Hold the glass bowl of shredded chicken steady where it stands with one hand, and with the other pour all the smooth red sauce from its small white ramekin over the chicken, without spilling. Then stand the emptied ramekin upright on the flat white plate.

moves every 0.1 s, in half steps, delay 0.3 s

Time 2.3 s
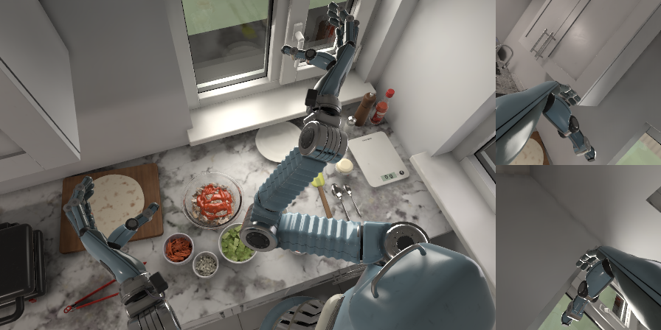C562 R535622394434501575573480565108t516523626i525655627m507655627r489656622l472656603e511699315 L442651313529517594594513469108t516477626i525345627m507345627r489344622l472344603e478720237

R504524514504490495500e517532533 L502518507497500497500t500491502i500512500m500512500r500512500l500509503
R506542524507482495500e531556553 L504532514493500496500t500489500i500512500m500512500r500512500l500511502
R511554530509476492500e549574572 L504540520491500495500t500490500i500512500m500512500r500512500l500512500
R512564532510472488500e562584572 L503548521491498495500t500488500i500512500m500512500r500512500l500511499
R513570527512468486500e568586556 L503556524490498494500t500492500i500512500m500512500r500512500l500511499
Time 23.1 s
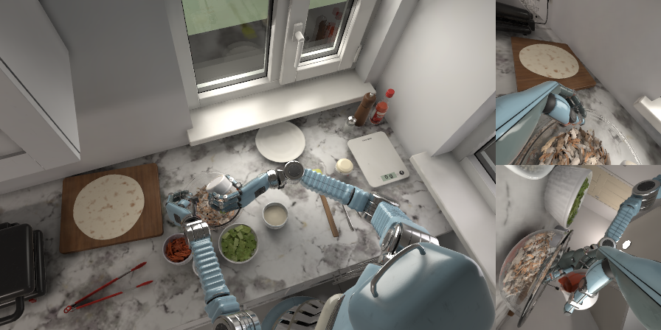C562 R481761366417520552446495416081t516538630i525635627m506635627r489632622l472631606e605749344 L451780369543551575588459477001t517418625i525403626m506399627r489400622l472402606e497729258

hold
hold
hold
hold
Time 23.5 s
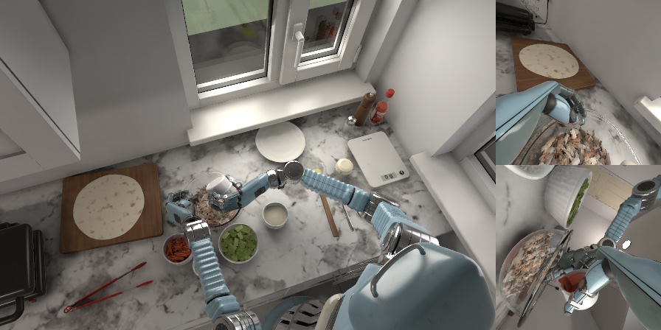C562 R481761366417520552446495416081t516538630i525635627m506635627r489632622l472631606e605749344 L451780369543551575588459477001t517418625i525403626m506399627r489400622l472402606e497729258

hold
hold
hold
hold
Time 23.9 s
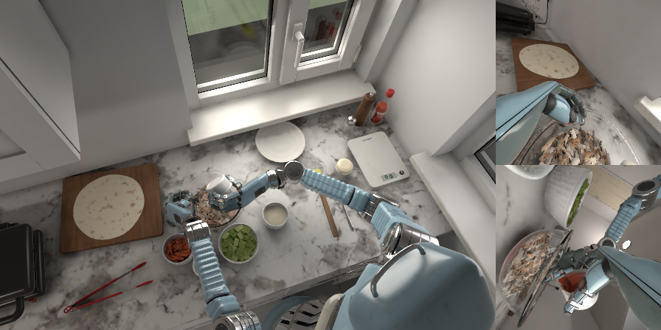C562 R481761366417520552446495416081t516538630i525635627m506635627r489632622l472631606e605749344 L451780369543551575588459477001t517418625i525403626m506399627r489400622l472402606e497729258

hold
hold
Ri500488501r501498500
hold
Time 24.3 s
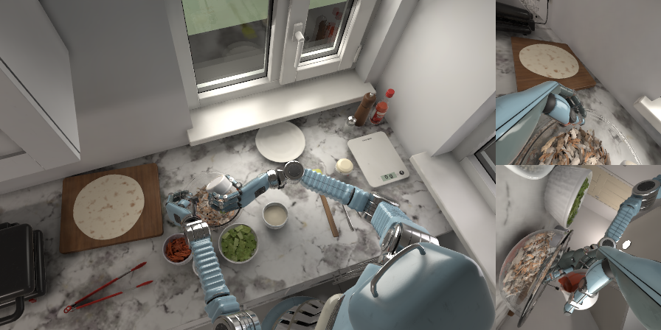C562 R481761366417520552446495416081t516538630i525635627m506635627r489632622l472631606e605749344 L451780369543551575588459477001t517418625i525403626m506399627r489400622l472402606e497729258

hold
hold
hold
hold
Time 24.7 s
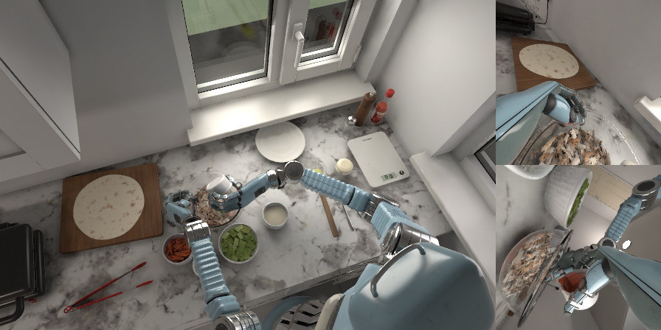C562 R481761366417520552446495416081t516538630i525635627m507635627r489632622l472631606e605749344 L451780369543551575588459477001t517418625i525403626m506399627r489400622l472402606e497729258

hold
hold
hold
hold
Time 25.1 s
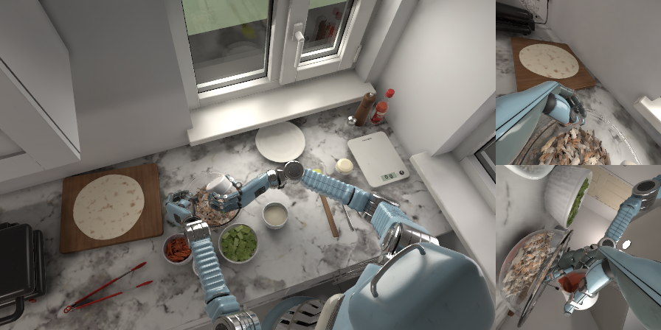C562 R481761366417520552446495416081t516538630i525635627m507635627r489632622l472631606e605749344 L451780369543551575588459477001t517418625i525403626m506399627r489400622l472402606e497729258

hold
hold
hold
hold
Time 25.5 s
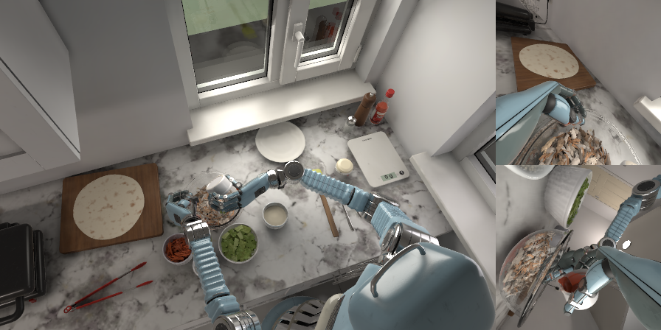C562 R481761366417520552446495416081t516538630i525635627m507635627r489632622l472631606e605749344 L451780369543551575588459477001t517418625i525403626m506399627r489400622l472402606e497729258

hold
hold
hold
hold
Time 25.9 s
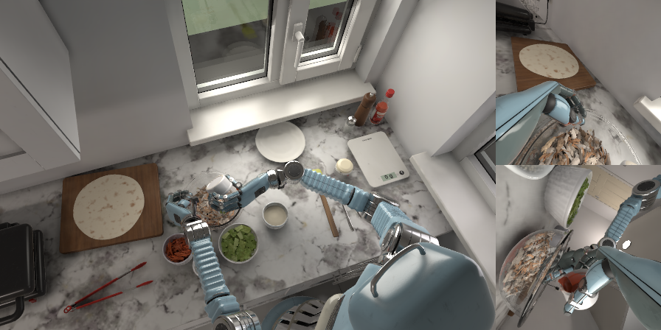C562 R481761366417520552446495416081t516538630i525635627m507635627r489632622l472631606e605749344 L451780369543551575588459477001t517418625i525403626m506399627r489400622l472402606e497729258

hold
hold
hold
hold
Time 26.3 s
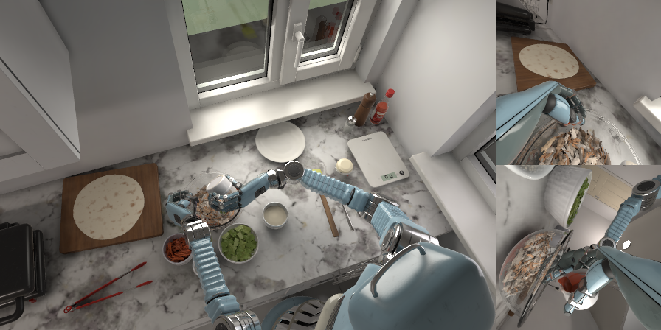C562 R481761366417520552446495416081t516538630i525635627m507635627r489632622l472631606e605749344 L451780369543551575588459477001t517418625i525403626m506399627r489400622l472402606e497729258

hold
hold
hold
hold
